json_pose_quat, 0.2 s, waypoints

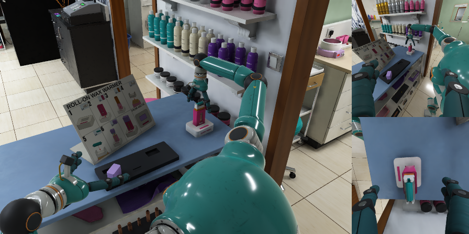R 446 -589 1015, 0 0 -100, 95 -31 -1, 126, tips 0 -75 146, 12 74 147, -12 74 147. L 274 175 1242, 21 -94 -28, -98 -20 -6, 126, tips 0 75 145, 12 -74 147, -12 -74 147. Base. Camera -216 506 1752, 50 -68 -54, -81 -59 -1
{"right": {"position": [0.446, -0.589, 1.015], "rotation": [0.002, -0.808, -0.589, 0.001], "gripper": 0.126, "thumb": [0.000, -0.075, 0.146], "index": [0.012, 0.074, 0.147], "middle": [-0.012, 0.074, 0.147]}, "left": {"position": [0.274, 0.175, 1.242], "rotation": [0.362, 0.606, -0.520, 0.480], "gripper": 0.126, "thumb": [0.000, 0.075, 0.145], "index": [0.012, -0.074, 0.147], "middle": [-0.012, -0.074, 0.147]}, "base": [0.000, 0.000, 0.000]}

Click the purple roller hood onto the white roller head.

{"right": {"position": [0.448, -0.581, 1.026], "rotation": [0.002, -0.812, -0.584, -0.005], "gripper": 0.108, "thumb": [0.000, -0.062, 0.146], "index": [0.012, 0.062, 0.147], "middle": [-0.012, 0.062, 0.147]}}
